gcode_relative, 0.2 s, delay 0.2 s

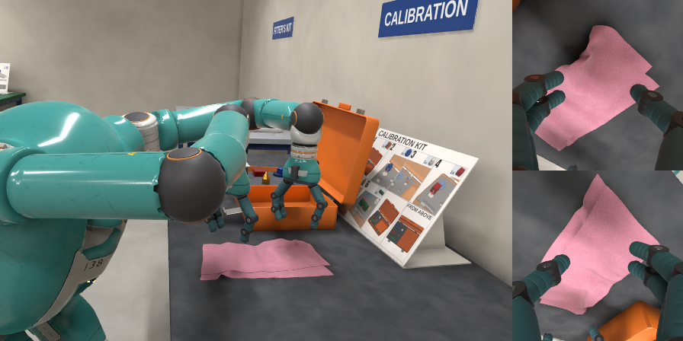R 394 65 93, 2 11 -99, -89 46 3, 63, tips 0 -39 145, 12 41 147, -12 41 147. L 523 188 94, 0 0 -100, 93 -37 0, 71, tips 0 44 146, 12 -43 147, -12 -44 147. Base. Camera 592 -732 441, -18 95 -25, 98 20 7

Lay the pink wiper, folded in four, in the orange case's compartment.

T1 G91 G1 X17.7 Y1.1 Z0.9 A-1.2 B-0.2 C10.4 S62.3
T1 M100 (thumb) 0.0 -2.2 0.5
T1 M100 (index) 0.0 1.9 0.3
T1 M100 (middle) 0.0 1.9 0.3
T2 G91 G1 X-16.8 Y-2.1 Z1.7 A0.0 B-0.2 C9.2 S48.7
T2 M100 (middle) 0.0 1.4 -0.1
